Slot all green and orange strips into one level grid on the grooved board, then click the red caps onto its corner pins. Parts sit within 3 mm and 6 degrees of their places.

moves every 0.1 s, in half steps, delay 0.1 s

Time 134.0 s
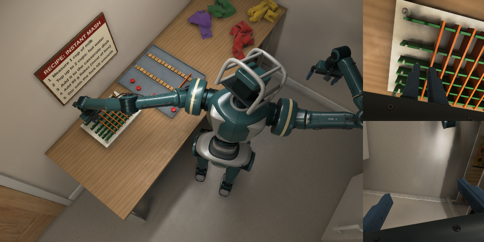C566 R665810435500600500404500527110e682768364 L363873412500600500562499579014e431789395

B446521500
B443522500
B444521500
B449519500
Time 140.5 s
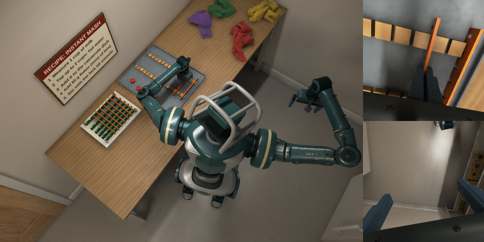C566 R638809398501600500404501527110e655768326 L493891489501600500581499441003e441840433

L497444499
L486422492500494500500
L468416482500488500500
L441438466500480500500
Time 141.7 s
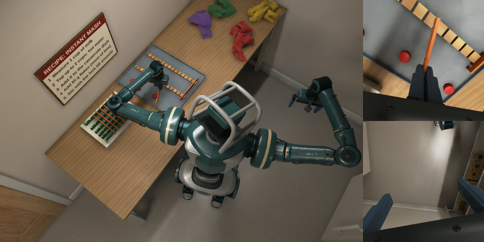C566 R638809398501600500404501527110e655768326 L455872466501600501598499481003e407814407

L403498442498468501500
L403498442500468500500
L404498444500466500500
L404498444500466500500
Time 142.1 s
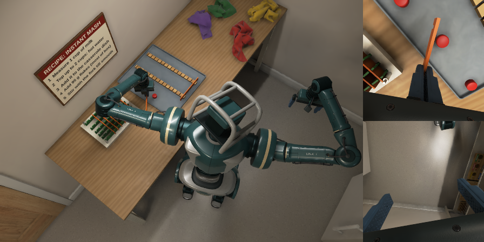C566 R638809398501600500404501527110e655768326 L435872454501600501600499505003e404785393

L404498444500468500500
L404498444500468500500e511460449
L404498444498468501500
L404500444498468501500
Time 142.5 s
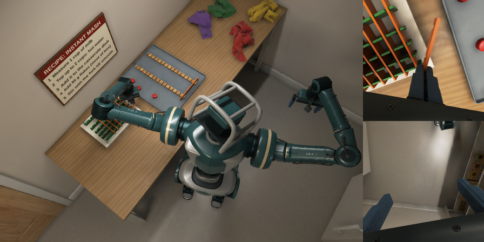C566 R638809398501600500404501527110e655768326 L414871442501600501595499530003e407772381

L406500443498468501500
L406500443500468500500
L406498443500468500500
L404500444498468501500
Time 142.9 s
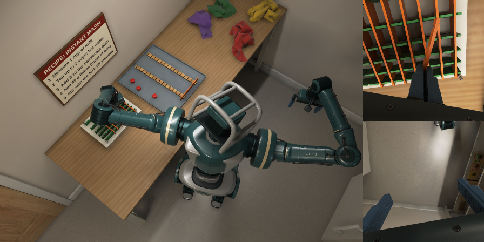C566 R638809398501600500404501527110e655768326 L393871430501600501585499552003e408768374

L404500444498468501500
L407504445498470501500
L413508448501472502500e491524485
L436520462501478502500e489528493
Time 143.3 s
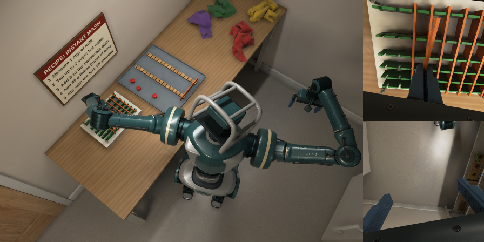C566 R638809398501600500404501527110e655768326 L373872418501600501571499571003e407770370

L461530475498486501500e489528505
L482522490498494501500
hold
L500500500
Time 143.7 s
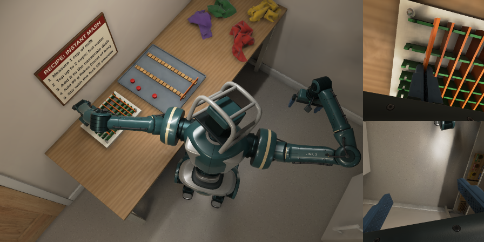C566 R638809398501600500404501527110e654768326 L363877412501600501562499579003e405776369

hold
hold
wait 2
L503500501
hold
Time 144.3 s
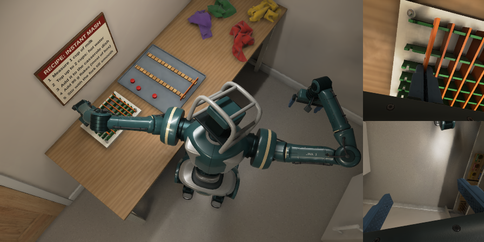C566 R638809398501600500404501527110e654768326 L363877412500600501562499579003e405776369

hold
hold
L498508501
L497518502
L498520501
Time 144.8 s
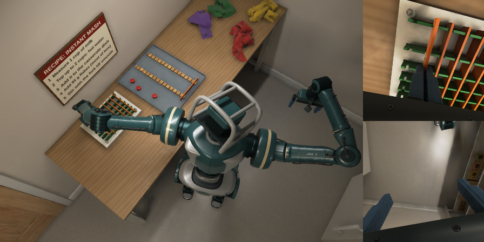C566 R638809398501600500404501527110e654768326 L363877412500600501562499579003e405776370

L500516500
L500516500
L500520500
L500520500
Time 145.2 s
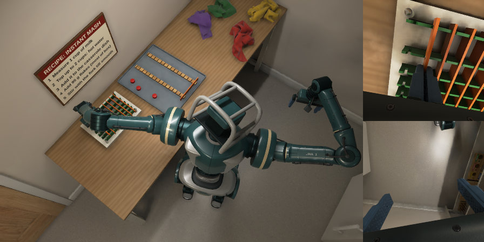C566 R638809398501600500404501527110e654768326 L363881412500600501562499579003e404778371

L500516500
L500518500
L500520500
L500512500
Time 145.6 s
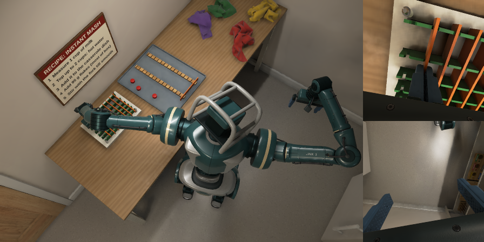C566 R638809398501600500404501527110e654768326 L363885412500600501562499579003e403781373

hold
hold
L500502500500500500511
hold
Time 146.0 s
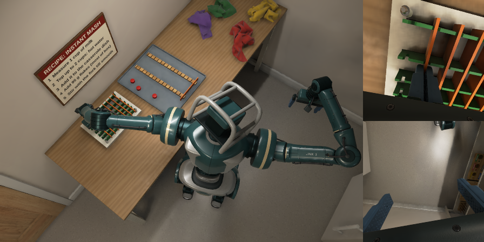C566 R638809398501600500404501527110e654768326 L363887412500600501562499579003e403782373

hold
hold
L501484502
L503456501
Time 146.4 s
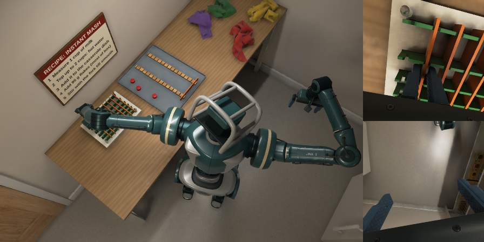C566 R638809398501600500404501527110e654768326 L363887412500600501562499579014e403782373

L522444510500506500503
L558450525500518500500
L586468541499528498500
L598486545499532498500e511472503
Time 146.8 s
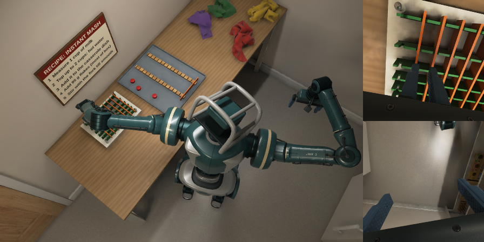C566 R638809398501600500404501527110e654768326 L369877415500600501566499575017e406774370

L601498546500534500500e508482509
L602502547502534499500e506486517
L604502546502534499500e503492524
L604500546500534500500e501498528
